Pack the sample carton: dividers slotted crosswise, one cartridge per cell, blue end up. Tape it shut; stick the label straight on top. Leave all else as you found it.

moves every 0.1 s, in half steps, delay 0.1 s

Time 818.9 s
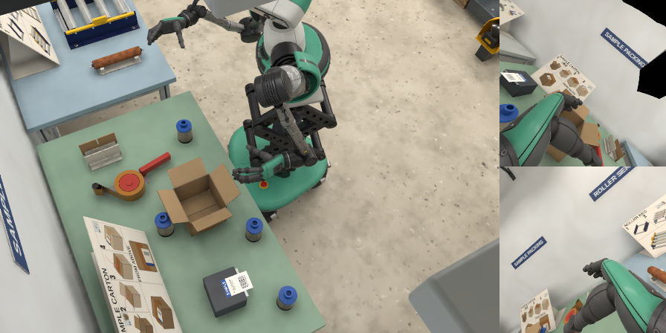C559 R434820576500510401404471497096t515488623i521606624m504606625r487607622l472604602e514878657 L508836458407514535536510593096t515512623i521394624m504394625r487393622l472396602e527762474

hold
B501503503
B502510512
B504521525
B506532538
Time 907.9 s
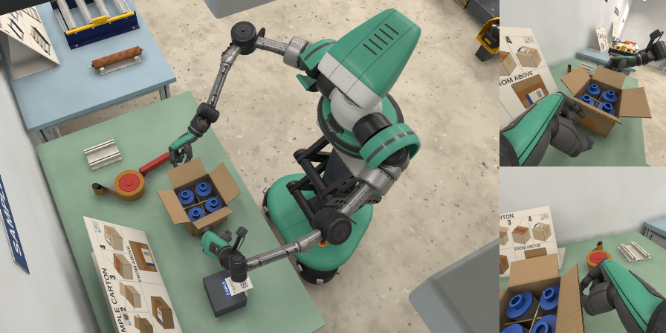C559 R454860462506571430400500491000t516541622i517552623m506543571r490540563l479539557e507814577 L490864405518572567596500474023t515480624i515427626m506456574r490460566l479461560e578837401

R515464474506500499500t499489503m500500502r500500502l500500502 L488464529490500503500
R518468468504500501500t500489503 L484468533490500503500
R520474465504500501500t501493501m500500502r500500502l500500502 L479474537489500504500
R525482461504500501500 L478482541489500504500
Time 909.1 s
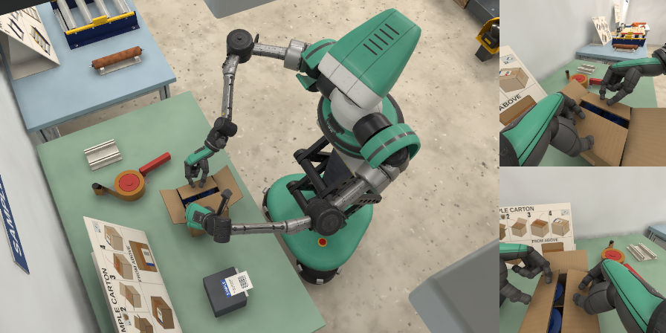C559 R470858446505578437400499492001t519536624i515560626m506543574r490540566l479539560e502810563 L475861422514585551597500474022t515480624i515429624m506456574r490460566l479461560e571835407

R517522498t497494501 L467508535i499493501
R504510501t497500500 L467506548i499494501
Ri500499499 L472506549499500502500i499496501
Rt498502499 L481512534i500502500
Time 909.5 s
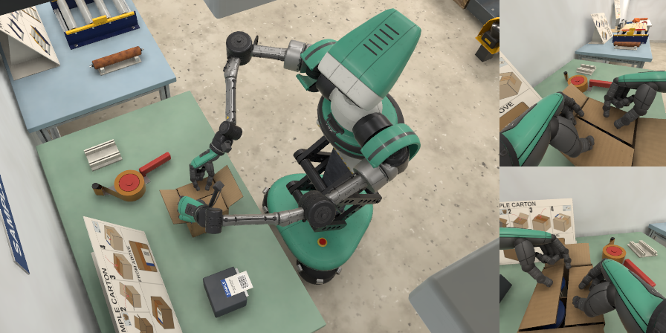C559 R473861445505578438400499492007t516531625i515561626m506544574r490540566l479539560e502812562 L468862429514586548596499474027t515481624i514422625m506456574r490460566l479461560e566832413

L492522517i501504500
R511484509503506500500 L498520503t501498500i501504500
R525454520503516500500i500501500e503476510
R539432528500524500500t499504499i500498499m500500499l500500499e503466512 Lt500499500
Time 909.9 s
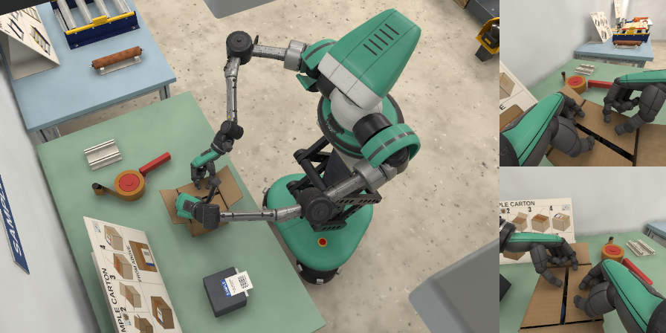C559 R475859447503579439400500494004t515532624i516560625m506544575r490540566l479539560e502812562 L467865432513587548596500474025t516481624i515426625m506456574r490460566l479461560e564832416

R546430531500528500500t501508498i501493498m500500497r500500498l500500497 Lt499495499i500505499l500500499
R561450535498528499500t501511497i501490497r500500497l501500497 Lt500490498i501509498m500500497r500500497l500500498
R577468538494528501500i501492498m500500497r500500497 Lt500490498i501510498l501500497
R592488542494530501500t499493502i499507502m500500502r500500502l500500502e499494489 L501504498i500506499m500500497r500500497
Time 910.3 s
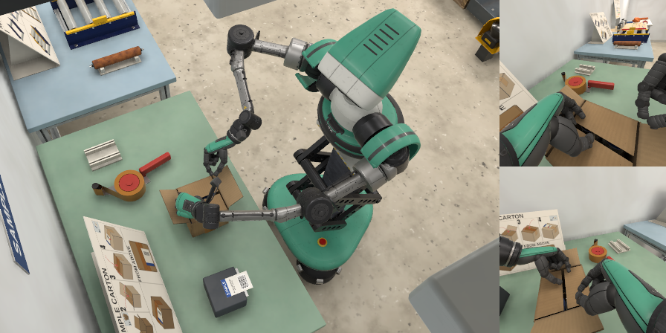C559 R487847454490577437401500515000t516541622i517553623m506544571r490540563l479539557e503806564 L466865432513587548596500474013t517473623i516433624m506456572r490460564l479461558e564832416

R599498542493530502500r500500502l500500502e495494473 Lt499500501i499500501m500500497r500500497l501499497
R587510535493528502500i499507502r500500502 Lt499503501i499497501m500500497r500500497
R566528526493524502500l500500501 Lt499505501i499496501m500500497r500499498l500499498
R537546514493522502500 Li500496501m500500499
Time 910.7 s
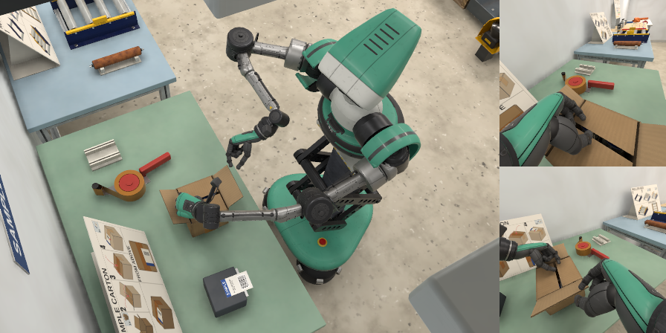C559 R503848461478574437405500532004t515533624i516560625m506544574r490540565l479539559e502806560 L467865432513587548597500474012t516472623i516434624m506456568r490460561l479460555e564832416

R515564507492518504500e496534463 Lt499505501i500495501m500500501r500499501l500500501
R503552500493512502500 Lm500500502l500500502
R500526500 Lt499504501m500500503r500500502
Lr500500502l500500502
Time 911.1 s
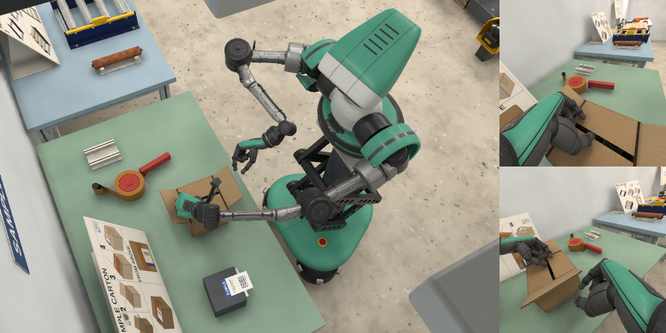C559 R505857462470570436409500542004t515533624i516561625m506544574r490540566l478539560e501812553 L467865432513587548597500474016t516475624i516431625m506456569r490459562l479460556e564832416

Li499497500m500500502l500501502
Lt499503500i499497500m500500502r500500502
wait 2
R498500499
R497500498
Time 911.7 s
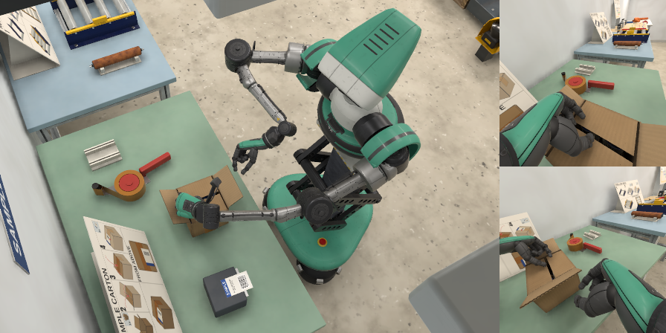C559 R505858462470571436409500542004t515533624i516561625m506544574r490540566l478539560e501813553 L467865432513587548596500474018t516477624i516430625m506457572r491459564l479461558e564832416

Lm500500501
Ll500500501
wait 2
R481514475500506500500
R463526453500512500500 L502504497500502500500
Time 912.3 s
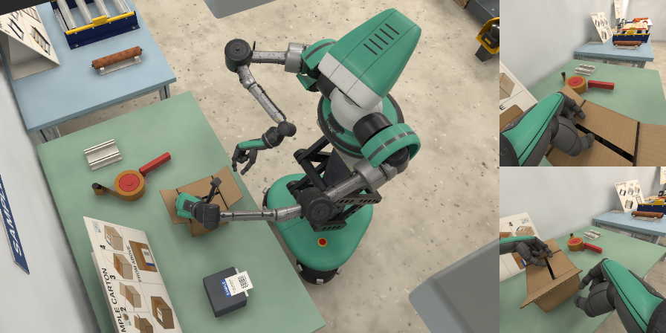C559 R505858462470571436409500542004t515533624i516561625m506544574r490540566l478539560e501813553 L467865432513587548596500474018t516477624i516430625m506457573r491459564l478461559e564832416

R458522447501512498500e502508446
R465504457503508500500 L502504497501502498500
R471480472503504500500 L502502497501502498500
R478468483504502498500 L502502497500504500500
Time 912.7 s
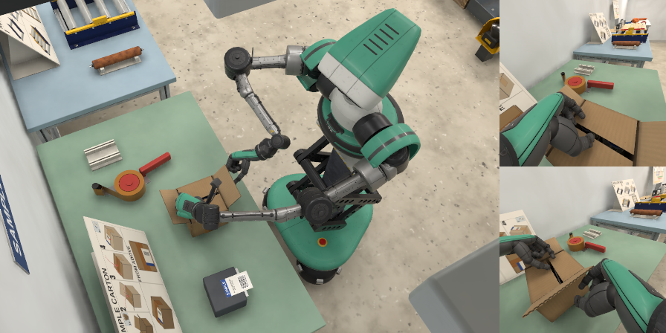C559 R497861452466571439413500549004t515533624i516561625m506544574r490540566l478539560e501814543 L467865432514586548596500472019t517477624i516429625m506457573r491459564l478461559e564832416

R474464487502500497500
R470468484504500498500 L502502497498502499500
R464476482504500498500 L502504497498502499500
R462484480504500498500e501486493 L504504498500504500500
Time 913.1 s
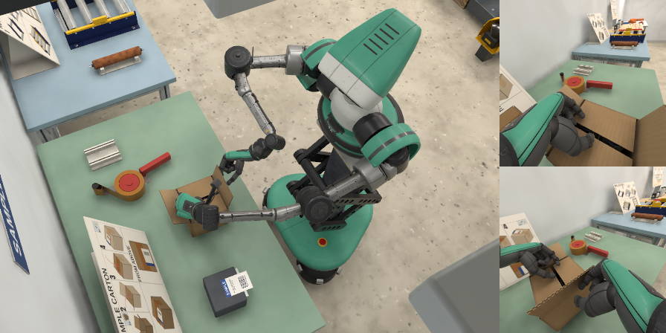C559 R492855450466573441413500549004t515533624i516560625m506544574r490540566l478539560e501812543 L467865432514587548596500471020t517477624i515428625m506457573r491459564l478461559e564831416

R459496481504500498500e501490493
R459504478504500498500i499502501e500494490 L504504495500504500500
R460514479504498498500i499504501
R464522482505498497500 L502504497500502497500
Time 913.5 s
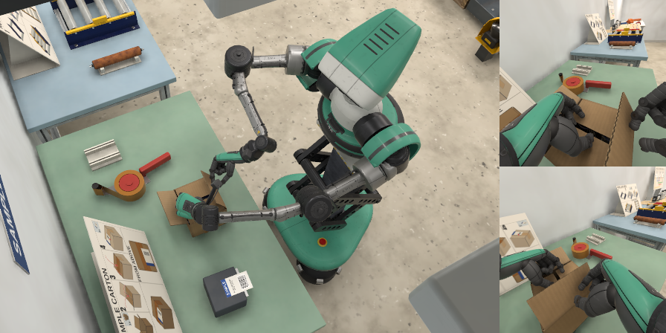C559 R485853446468576443413500550003t515533624i516557625m506544574r490540566l478539560e501810542 L467865432515587548595501469020t516477624i515427625m506457573r491459564l478461559e563830417

R468532485505500497500i499507501 L502504497500502497500
R474536487504500498500i498508502 L502500494
R482532491504500498500 L507478488503492500500
R489528494i498509503 L514456478507480498500e535520456
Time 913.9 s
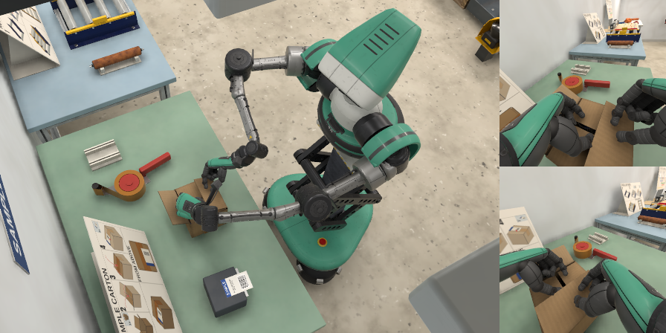C559 R479858443469578445413500549002t515533624i516557624m506544574r490540566l478539560e501812540 L468865431516587547595500467020t516476624i515427625m506457573r491459565l478461559e563830417

R495522496i498511503 L520452452510470497500t502505501i500499500m500500501r500500502l501500501
Ri498514504 L521456425511468499500t505507501
Ri498512502 L521480399514466498500
L516496393514464498500t500501500
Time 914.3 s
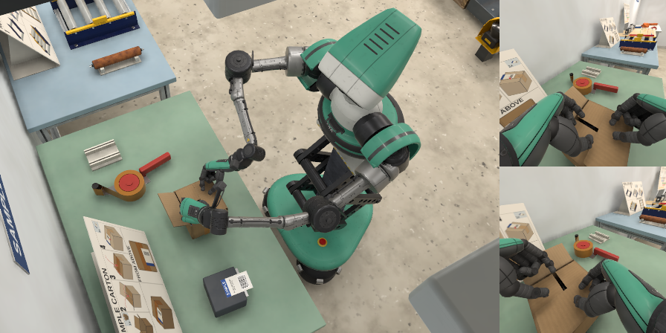C559 R478860442470578446413500549005t515533624i515561626m506544574r490540566l478539560e501813539 L471857423508584554599501484023t515479624i515427625m506457574r491459566l479461560e570834408

L503506403514464498500
L485514422514464498500
Ri499506501 L464524449513462500500
L452528470512462501500
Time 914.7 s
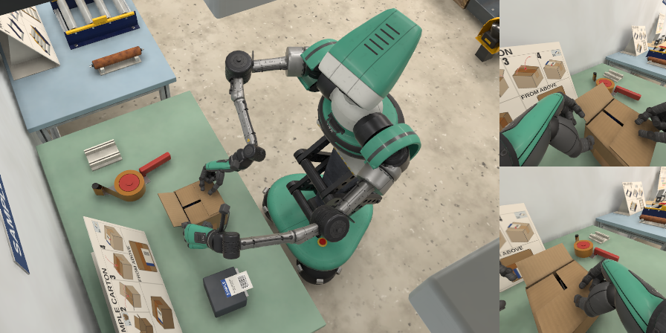C559 R478860442470578446413500549004t515534624i515563626m506544574r490540566l478539560e501813539 L471858405494578562600500509024t515480624i515427625m506457574r491459566l479461560e576835402

Ri499505501 L455530503509466502500
Rt499498501 L467526530509470502500
L480518551506476502500
Ri499504501 L492506555503480502500
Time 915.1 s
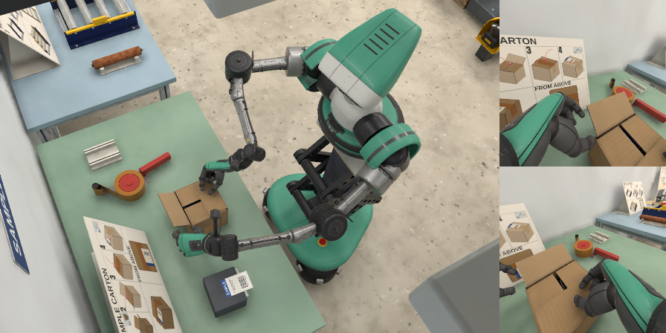C559 R478860442470578446413500549005t515533624i515563626m506544574r490540566l478539560e501813539 L462863405477573564594499535024t515480624i515426625m506457574r491459566l479461560e577842405

L505488542502486501500e527522488
L515472527500492500500
Ri499503500 L522466514500496500500
Ri499502500 L527470514
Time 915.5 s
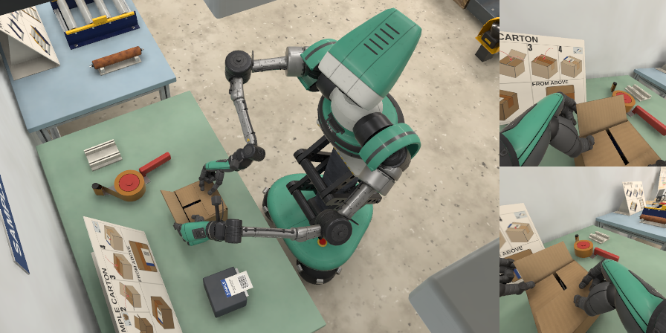C559 R477860442470578446413500549005t515533625i515563626m506544574r490540566l478539560e501812539 L463861412471573562590500543024t515480624i515426625m506457574r491459566l479461560e581845403

Rt498498500 L533478516498500499500i500501500
L538484517
Ri499501501 L539494518i501505500
L538500517i501506500
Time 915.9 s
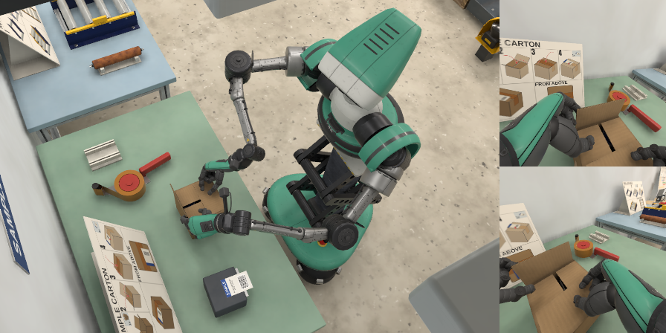C559 R477860442470578446413500549005t516533625i515562626m506544574r490540566l478539560e501812539 L469856415470573561590500544026t515480624i514423625m506457574r491459566l479461560e586846399

Ri499501500 L538512517498502499500
L535518517i501507499
L529528515498500499500i500508499
Rt497500500 L522532514i500509499
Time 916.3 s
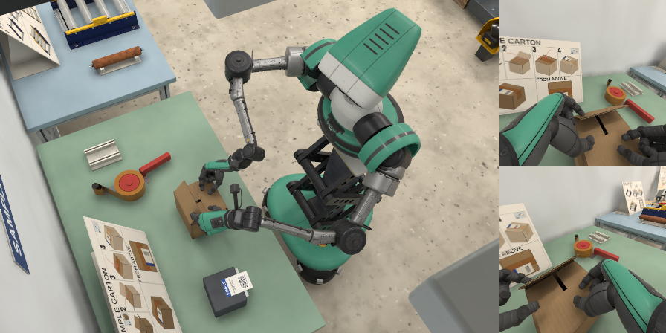C559 R477860442470578446413500549006t516532625i515562626m506544574r490540566l478539560e501812539 L477858419470574561590501543026t515480624i515423626m506457574r491459566l479461560e593850397

L514538514500500497500i500510499
R500508503 L507538513i500510499
R496494518500492500500i499500500 L503530510i500508499
R493478535500486500500
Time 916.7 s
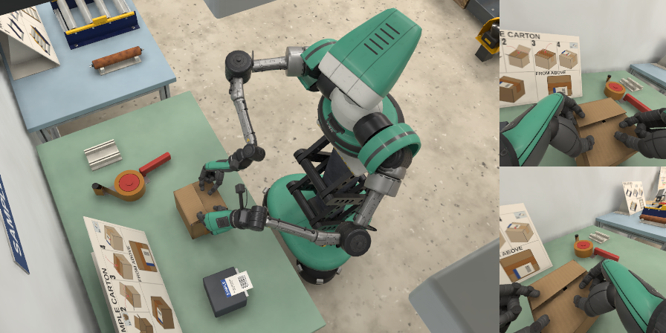C559 R477860442470578446413500549005t516533624i515562626m506544574r490540566l478539560e501812539 L480863422470574560590501544023t515480624i515428625m506457574r491459566l479461560e597853397

R489462547497480500500i500499500
R490458548497480500500t501500500e501476580 Li500501499
R490458545496480502500e505476581 Lt498500501
R491462541497482500500t502500500i500499500 Lt497500501i499499500
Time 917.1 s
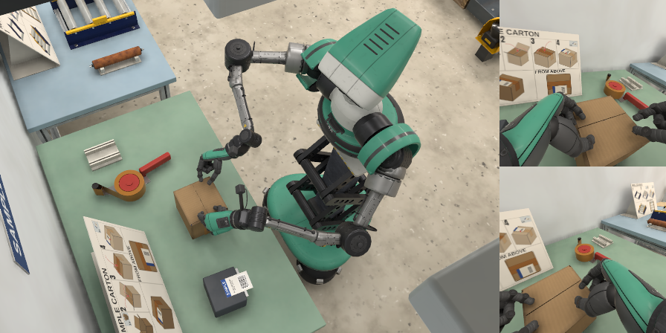C559 R476853451477577441407500537005t513532625i515561626m506544574r490540566l478539560e501808556 L480864422471574561590500543020t517479624i516432625m506457574r491459566l479461560e598853398

R493476528497488500500 Li499498501
R497490510500494500500 Li499497501
Lt497502500
Li499496500
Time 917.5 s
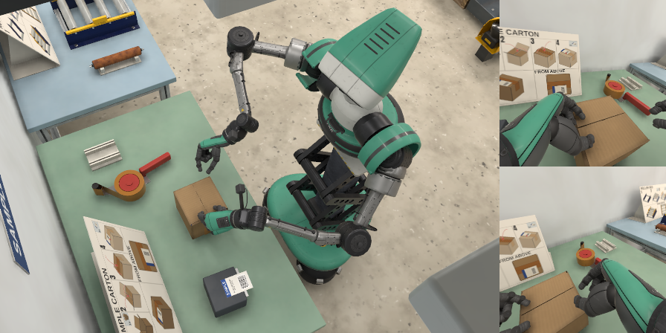C559 R475848456481576438405500530005t515532625i515561626m506544574r490540566l478539560e502807563 L481864422471574561590500543020t516478625i515431625m506457574r491459566l479461560e598853397

Lt496502500
Lt496502500i499495501
Lt496503500i500495501
R497502500 Lt496503500i500495501
hold
Lt495503500i499496500
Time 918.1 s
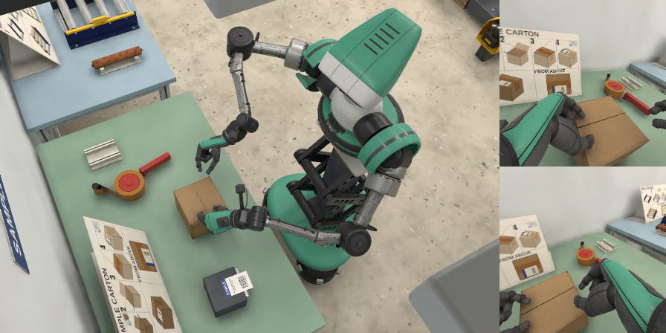C559 R475849456481577439405500530005t515532625i515561626m506544574r490540566l478539560e502807562 L480864422471574561590500543022t516479624i515426626m506457574r491459566l479461560e597853397

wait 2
Lt495504500
Rt500499500i500503500m500500501 Li499498500
Rt500490502i500513502m499500509r500500503l501499501
Rt500477503i501522503m498511533r499500523l502497513
Rt500464500i502531501m497541547r496528551l499509538 Lt495504500i499499500
Rt501470497i504529497m498555538r496553551l493540546
